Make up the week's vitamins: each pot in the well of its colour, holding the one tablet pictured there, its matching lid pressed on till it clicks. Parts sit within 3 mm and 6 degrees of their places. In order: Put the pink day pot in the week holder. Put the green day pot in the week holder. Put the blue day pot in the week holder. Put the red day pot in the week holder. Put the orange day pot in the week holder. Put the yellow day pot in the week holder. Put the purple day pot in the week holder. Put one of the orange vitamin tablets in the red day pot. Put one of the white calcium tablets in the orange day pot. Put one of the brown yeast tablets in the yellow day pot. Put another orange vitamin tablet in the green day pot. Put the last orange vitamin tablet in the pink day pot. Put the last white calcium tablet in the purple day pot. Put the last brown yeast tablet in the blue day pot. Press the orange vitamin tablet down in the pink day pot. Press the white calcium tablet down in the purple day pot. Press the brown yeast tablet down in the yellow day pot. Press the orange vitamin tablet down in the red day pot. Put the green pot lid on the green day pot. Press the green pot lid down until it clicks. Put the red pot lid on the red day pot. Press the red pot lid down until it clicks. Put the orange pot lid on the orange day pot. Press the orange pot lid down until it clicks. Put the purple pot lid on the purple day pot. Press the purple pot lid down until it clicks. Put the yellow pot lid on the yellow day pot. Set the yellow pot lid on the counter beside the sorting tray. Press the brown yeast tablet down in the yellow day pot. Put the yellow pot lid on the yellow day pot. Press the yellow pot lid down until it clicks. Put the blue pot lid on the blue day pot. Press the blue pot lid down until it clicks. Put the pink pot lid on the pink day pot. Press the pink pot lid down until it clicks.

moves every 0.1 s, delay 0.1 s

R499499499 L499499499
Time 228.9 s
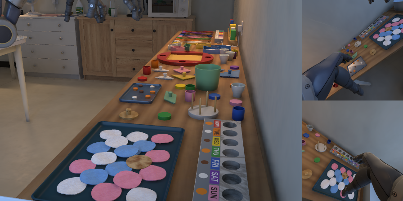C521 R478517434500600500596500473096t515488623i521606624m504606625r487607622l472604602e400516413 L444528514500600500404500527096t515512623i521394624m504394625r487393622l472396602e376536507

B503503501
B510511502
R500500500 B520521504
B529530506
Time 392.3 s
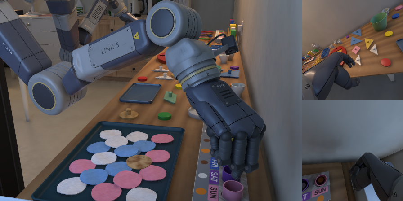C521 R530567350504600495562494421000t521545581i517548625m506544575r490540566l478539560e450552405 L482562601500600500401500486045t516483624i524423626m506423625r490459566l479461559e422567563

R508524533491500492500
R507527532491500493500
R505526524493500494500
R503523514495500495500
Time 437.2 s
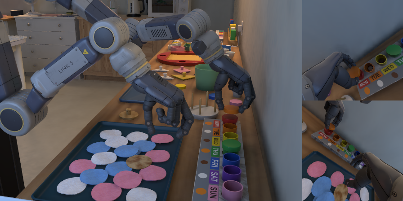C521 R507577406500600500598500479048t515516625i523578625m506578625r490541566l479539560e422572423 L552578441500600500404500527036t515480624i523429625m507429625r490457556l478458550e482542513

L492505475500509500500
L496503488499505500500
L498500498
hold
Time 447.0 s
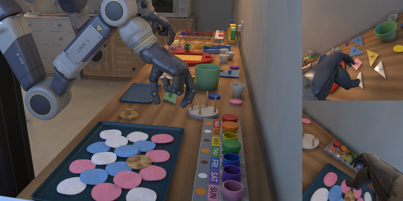C521 R511566425500600500598500479048t515516625i523578625m506578625r490541566l479539560e434569441 L512562596500600500401500486049t515485624i524421625m506421625r490460566l479461560e437567580

B500547499
B500551499
B500554499
B500556500
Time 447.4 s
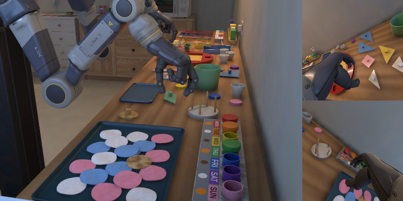C521 R515566445500600500598500479048t515516625i523578625m506578625r490541566l479539560e438569462 L516562617500600500401500486049t515485624i524421625m506421625r490460566l479461560e441567600

B499559500
B499562500
B500564499
B500565499
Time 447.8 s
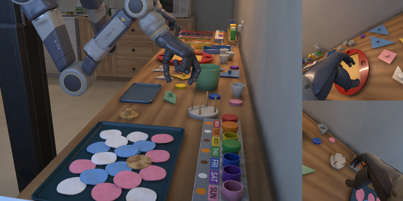C521 R521566471500600500598500479048t515516625i523578625m506578625r490541566l479539560e443569488 L522562643500600500401500486049t515485624i524421625m506421625r490460566l479461560e447567626

B499566499
B499568499
B500569499
B500569500
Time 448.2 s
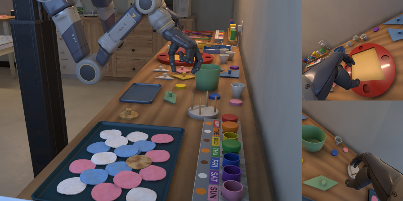C521 R527566500500600500598500478048t515516625i523578625m506578625r490541566l479539560e449569517 L528562672500600500401500486049t515485624i524421625m506421625r490460566l479461560e453567655

B500569500
B500569499
B500568499
B499567499
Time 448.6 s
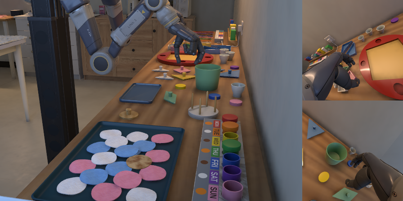C521 R533566531500600500598500478048t515516625i523578625m506578625r490541566l479539560e456569547 L535562702500600500401500487049t515485624i524421625m506421625r490460566l479461560e460567686

B499566499
B500565499
B500564500
B499562500
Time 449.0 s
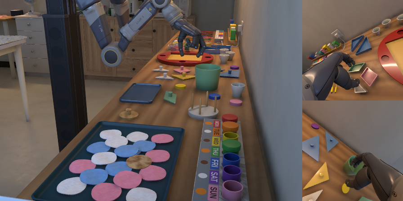C521 R539565559500600500598500478048t515516625i523578625m506578625r490541566l479539560e462569576 L542562731500600500401500487049t515485624i524421625m506421625r490460566l479461560e467567714

B499559499
B500556499
B500553499
B500549500
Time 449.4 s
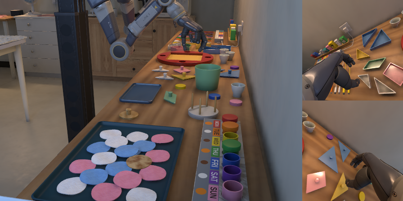C521 R545565586500600500598500478048t515516625i523578625m506578625r490541566l479539560e467569602 L548562757500600500401500487049t515485624i524421625m506421625r490460566l479461560e472567741

B500546500
B500543500
B500540499
B500535499
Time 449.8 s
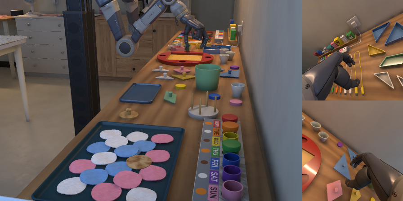C521 R549566606500600500597500478048t515516625i523578625m506578625r490541566l479539560e472569623 L552562777500600500401500487049t515485624i524421625m506421625r490460566l479461560e477567761

B500531500
B500527500
B500522500
B499517500
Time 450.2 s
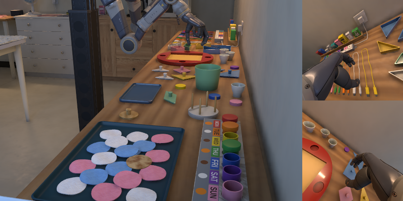C521 R553566620500600500597500478048t515516625i523578625m506578625r490541566l479539560e475569636 L556562791500600500401500487049t515485624i524421625m506421625r490460566l479461560e481567775

B499513500
B500509499
hold
hold
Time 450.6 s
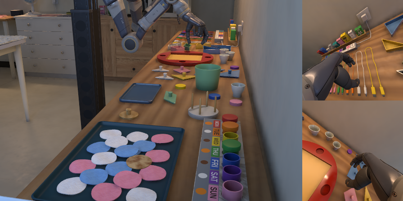C521 R553566625500600500597500478048t515516625i523578625m506578625r490541566l479539560e476569642 L557562797500600500401500487049t515485624i524421625m506421625r490460566l479461560e482567781

hold
hold
hold
hold
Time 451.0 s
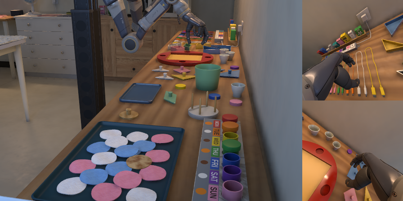C521 R554566625500600500597500477048t515516625i523578625m506578625r490541566l479539560e476569642 L557562796500600500401500487049t515485624i524421625m506421625r490460566l479461560e482567781

hold
hold
R507499498500507500500t500498500i500501500m500502500
R516499497500514500500
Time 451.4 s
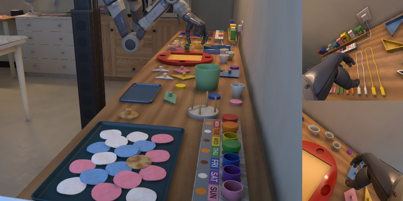C521 R554566626500600500597500477048t515516625i523578625m506578625r490541566l479539560e476569643 L557562797500600500401500487049t515485624i524421625m506421625r490460566l479461560e482567781

R524503496500516500500i500501500
R529507494500516499500
R533510494500516499500
R534512494500516500500
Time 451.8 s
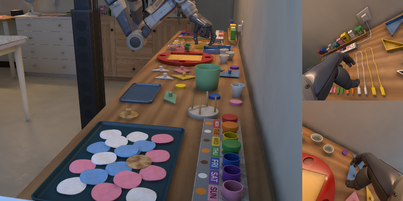C521 R564567624500600500590500456051t515514625i523579625m506580625r490541566l479539560e482566644 L557562797500600500401500487049t515485624i524421625m506421625r490460566l479461560e482567781

R534514494499517500500
R535515494499517499500
R535516493500516499500
R534516493500516499500
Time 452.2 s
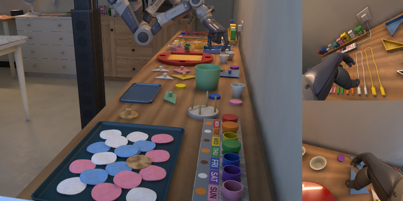C521 R580574621499600500575500434051t515514625i523579625m506580625r490541566l479539560e492560645 L557562797500600500401500487049t515485624i524421625m506421625r490460566l479461560e482567781

R533516494500517499500
R531516495500517499500
R524515496500516499500
R516512497500513499500
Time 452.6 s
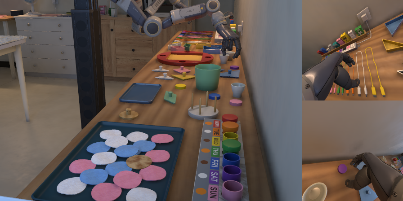C521 R594580619499600500559501419051t515514625i523579625m506580625r490541566l479539560e503548646 L557562797500600500401500487049t515485624i524421625m506421625r490460566l479461560e482567781

R508506498500508499500
R501501498
hold
hold
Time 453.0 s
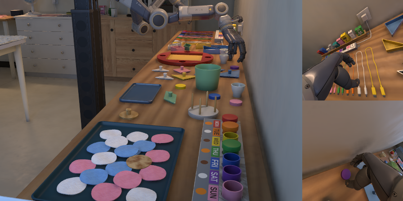C521 R600585618500600500545500411051t515514625i523579625m506580625r490541566l479539560e509541645 L557562797500600500401500487049t515485624i524421625m506421625r490460566l479461560e482567781

hold
hold
R499512499
R499523499
R499521499
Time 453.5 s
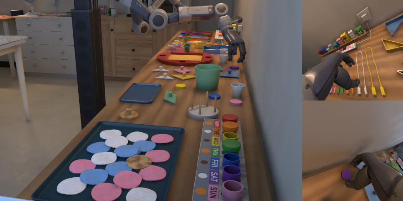C521 R600587617500600500545500411051t515514625i523579625m506580625r490541566l479539560e508541645 L557562797500600500401500487049t515485624i524421625m506421625r490460566l479461560e482567781

R499514499500500500500t500505500i500496500m500496500
R499507499i500495500m500495500
R498502500t500505500i500495500m500495500
R498501500t500505500i500495500m500495500
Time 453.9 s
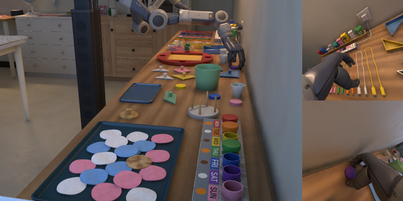C521 R600594617500600500545500411046t515516625i523577625m506578625r490541566l479539560e508541645 L557562797500600500401500487049t515485624i524421625m506421625r490460566l479461560e482567781

Rt500505500i500495500m500495500
Ri500495500m500495500
R498499499t500502500i500499500m501500500
R497494499500499500500t501507498i500498499m500498499l500500499
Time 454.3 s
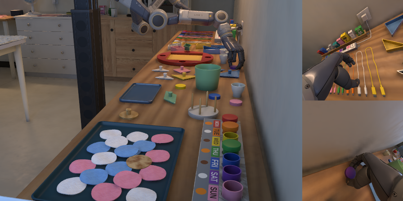C521 R600594617500600500545500411038t515519625i524571626m506572626r490541566l479539560e508542645 L557562797500600500401500487049t515485624i524421625m506421625r490460566l479461560e482567781

R493487500500497500500t501512498i499496499m500496499r500500497l500500497
R483481503500494500500t501514497i499494499m500494498
R472479506500492500500i499493499r500500497l501500497
R463480508500491500500i499492499m500493498r500500497l501501498
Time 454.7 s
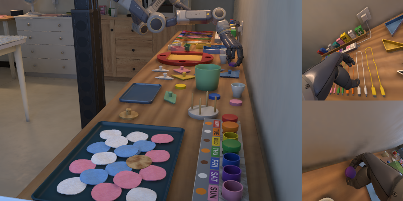C521 R597589618500600500549500413036t515521624i524572625m506572625r490541563l479539557e504547646 L557562797500600500401500487049t515485624i524421625m506421625r490460566l479461560e482567781

R458481508500491500500l501501498
R456482508500490500500r500500497l500500498
R455484509500490501500
R455486510500491501500r500501497l500500498
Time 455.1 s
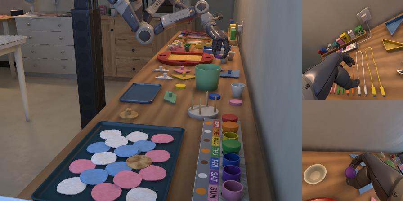C521 R582581621501600500560499420035t515521624i524571626m506572625r490541561l479540555e490561647 L557562797500600500401500487049t515485624i524421625m506421625r490460566l479461560e482567781

R455487510500491501500
R454489509500490501500
R454490509500490500500r499501498l500501499
R456492509501490500500
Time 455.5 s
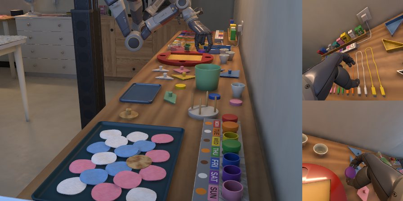C521 R560575627501600499572499431035t515521624i523571626m506572625r490541558l479540552e476569647 L557562797500600500401500487049t515485624i524421625m506421625r490460566l479461560e482567781

R458495509501490501500
R467500506500491501500
R478505504500493501500
R489505502500496501500
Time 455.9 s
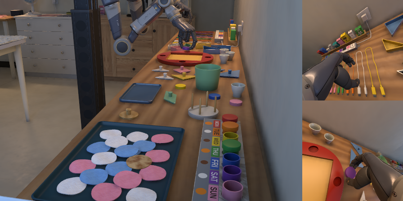C521 R542573631501600500582499442035t515521624i523571626m506572625r490542556l478541552e463574647 L557562797500600500401500487049t515485624i524421625m506421625r490460566l479461560e482567781

R496502500
hold
R499499500501500500500
hold
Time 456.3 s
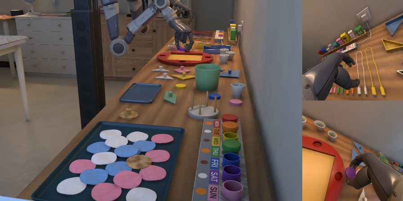C521 R539574631500600499584500445035t515521624i523571626m506572625r490542556l478541552e459575647 L557562797500600500401500487049t515485624i524421625m506421625r490460566l479461560e482567781

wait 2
R499500499
hold
R499501498
hold
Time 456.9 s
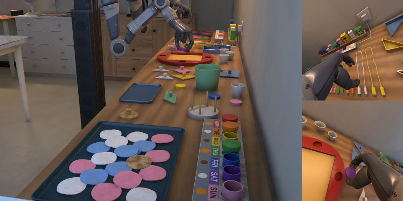C521 R539574631500600500584500445035t515521624i523571626m506572625r490542556l478541552e459575647 L557562797500600500401500487049t515485624i524421625m506421625r490460566l479461560e482567781

hold
hold
B500499500
B500495500
B500489500
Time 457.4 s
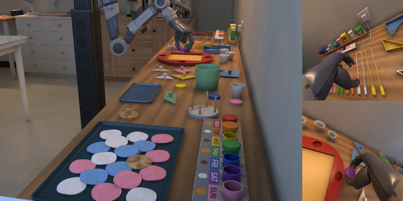C521 R539574631500600500584500445035t515521624i523571626m506572625r490542556l478541552e459575646 L557562797500600500401500487049t515485624i524421625m506421625r490460566l479461560e482567781

B500482500
B500476500
B500470500
B500465500
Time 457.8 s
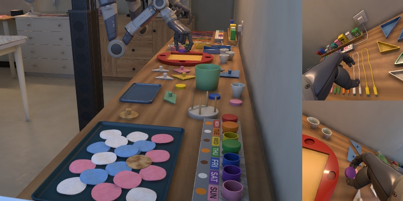C521 R537574622500600500584500445035t515521624i523571626m506572625r490542556l478541552e457575639 L555562788500600500401500487049t515485624i524421625m506421625r490460566l479461560e480567774

B500460500
B500455500
B500450500
B500446500
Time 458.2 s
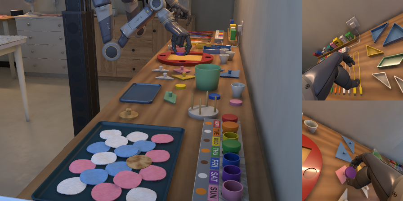C521 R533574604500600500584500445035t515521624i523571626m506572625r490542556l478541552e454575622 L551562770500600500401500487049t515485624i524421625m506421625r490460566l479461560e476567757

B500442500
B500439500
B499436500
B499433500
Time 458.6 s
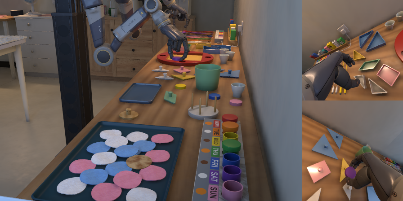C521 R527574578500600500584500445035t515521624i523571626m506572625r490542556l478541552e448575597 L545562744500600500401500487049t515485624i524421625m506421625r490460566l479461560e470567732

B500431500
B501430500
B500429500
B500429500
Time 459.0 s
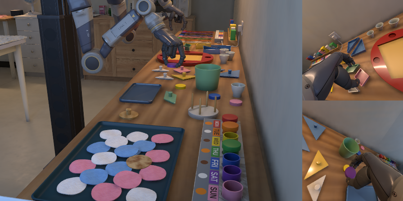C521 R520574548500600500584500445035t515521624i523571626m506572625r490542556l478541552e441575567 L538562713500600500401500487049t515485624i524421625m506421625r490460566l479461560e463567702

B500429500
B500430500
B499431500
B499433500
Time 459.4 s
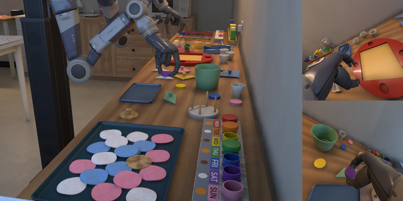C521 R513574517500600500584500445035t515521624i523571626m506572625r490542556l478541552e434575536 L530562683500600500401500487049t515485624i524421625m506421625r490460566l479461560e456567671

B500435500
B500438500
B500441500
B500445500
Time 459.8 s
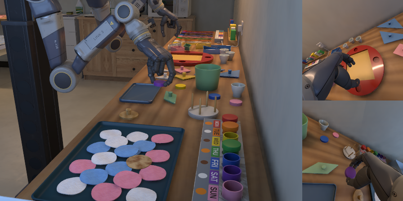C521 R506574489500600500584500445035t515521624i523571626m506572625r490542556l478541552e427575507 L524562654500600500401500487049t515485624i524421625m506421625r490460566l479461560e449567642

B500450500
B500454500
B500459500
B500464500
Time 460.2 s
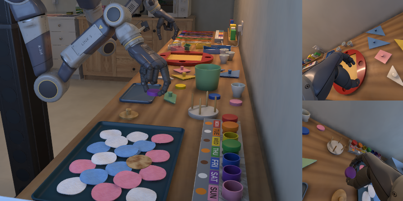C521 R501574467500600500584500445035t515521624i523571626m506572625r490542556l478541552e421575485 L519562633500600500401500487049t515485624i524421625m506421625r490460566l479461560e444567620

B500470500
B500475500
B500481500
B500487500
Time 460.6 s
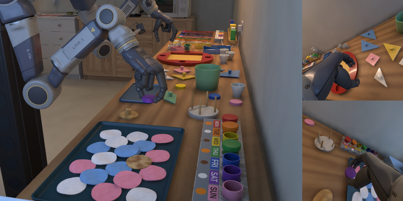C521 R498574455500600500584500445035t515521624i523571626m506572625r490542556l478541552e418575471 L516562620500600500401500487049t515485624i524421625m506421625r490460566l479461560e441567606

B500494500
hold
hold
hold
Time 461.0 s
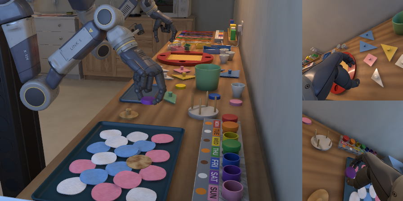C521 R498574452500600500584500445035t515521624i523571626m506572625r490542556l478541552e418575468 L515562618500600500401500487049t515485624i524421625m506421625r490460566l479461560e440567602

hold
hold
R503497491
R508494483
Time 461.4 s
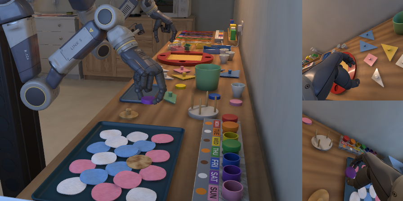C521 R498574452500600500584500445035t515521624i523571626m506572625r490542556l478541552e418575468 L515562618500600500401500487049t515485624i524421625m506421625r490460566l479461560e440567603

R515495473501500499500
R519499465
R521500460
R523501457501500499500
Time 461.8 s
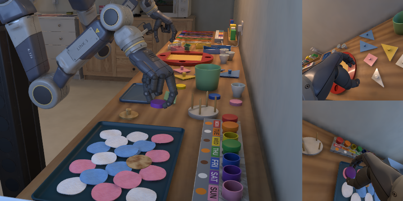C521 R505573439500600501584500445035t515521624i523571626m506572625r490542556l478541552e425573466 L515562618500600500401500487049t515485624i524421625m506421625r490460566l479461560e440567603

R523502457
R523502458
R523503458500500499500
R523503457
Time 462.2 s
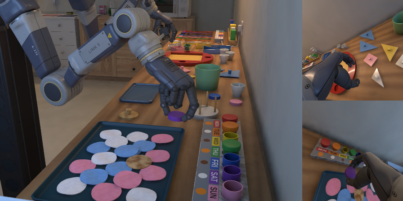C521 R515574423501600502584501445035t515521624i523571626m506572625r490542556l478541552e436569461 L515562618500600500401500487049t515485624i524421625m506421625r490460566l479461560e440567603

R523504457500500498500
R523504458
R523505458500500499500
R523505458
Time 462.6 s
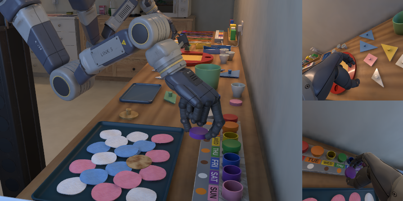C521 R527576401502600503584500446035t515521624i523571626m506572625r490542556l478541552e446562453 L515562618500600500401500487049t515485624i524421625m506421625r490460566l479461560e440567603

R522506460500500499500
R520506463
R516506471500501498500
R511505481
